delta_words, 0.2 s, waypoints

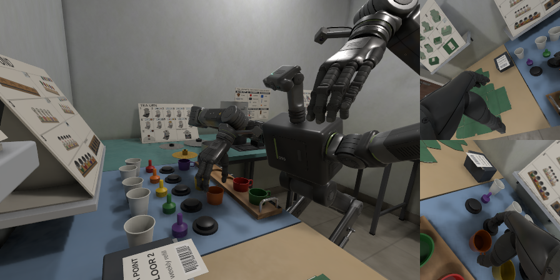R 23 264 577, 0 100 1, -71 1 -71, 73, tips 15 3 125, 23 91 125, 7 90 126, -10 40 66, -21 39 59. L 227 24 370, -1 100 0, 82 0 57, 96, tips 15 12 123, 21 -106 124, 4 -106 125, -13 -107 122, -28 -104 102. Base. Camera 327, 1 21 98, 100 -3 0

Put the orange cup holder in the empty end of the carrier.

R down 1 tipaway 0 open 1t500499500i500499500m500500500r500499500l500500501 L right 0 B500500500
